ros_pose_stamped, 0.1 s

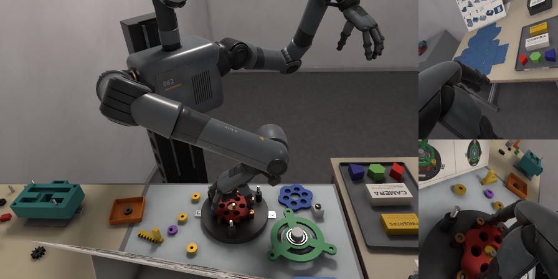R 481 -93 41, 5 -3 -100, -56 -83 0, 52, tips 10 3 124, 29 103 124, 6 40 64, -17 100 122. L 371 504 280, 0 0 -100, -100 0 0, 96, tips 17 13 122, 29 -106 123, 6 -107 125, -18 -107 121. Base. Camera 935 -372 663, -72 37 -58, 53 84 -12
right_pose: {position: {x: 0.4811, y: -0.0928, z: 0.0412}, orientation: {x: 0.955, y: -0.295, z: 0.027, w: 0.006}}
right_gripper: {position: 0.0520}
right_thumb: {thumb_x: 0.0103, thumb_y: 0.0031, thumb_z: 0.1243}
right_index: {index_x: 0.0287, index_y: 0.1026, index_z: 0.1244}
right_middle: {middle_x: 0.0056, middle_y: 0.0405, middle_z: 0.0644}
right_ring: {ring_x: -0.0173, ring_y: 0.0999, ring_z: 0.1221}
left_pose: {position: {x: 0.3709, y: 0.5042, z: 0.2804}, orientation: {x: 0.707, y: -0.707, z: 0.000, w: 0.000}}
left_gripper: {position: 0.0960}
left_thumb: {thumb_x: 0.0169, thumb_y: 0.0126, thumb_z: 0.1220}
left_index: {index_x: 0.0291, index_y: -0.1060, index_z: 0.1235}
left_middle: {middle_x: 0.0056, middle_y: -0.1069, middle_z: 0.1246}
left_ring: {ring_x: -0.0180, ring_y: -0.1070, ring_z: 0.1210}
base: {forward: 0.0000, left: 0.0000, turn_left: 0.000}

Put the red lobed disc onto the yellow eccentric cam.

right_pose: {position: {x: 0.4811, y: -0.0941, z: 0.0410}, orientation: {x: 0.953, y: -0.301, z: 0.027, w: 0.007}}
right_gripper: {position: 0.0374}
right_thumb: {thumb_x: 0.0105, thumb_y: 0.0214, thumb_z: 0.1247}
right_index: {index_x: 0.0277, index_y: 0.0949, index_z: 0.1265}
right_middle: {middle_x: 0.0056, middle_y: 0.0405, middle_z: 0.0645}
right_ring: {ring_x: -0.0161, ring_y: 0.0900, ring_z: 0.1235}
left_pose: {position: {x: 0.3704, y: 0.5041, z: 0.2805}, orientation: {x: 0.707, y: -0.707, z: 0.000, w: 0.000}}
base: {forward: 0.0000, left: 0.0000, turn_left: -0.001}
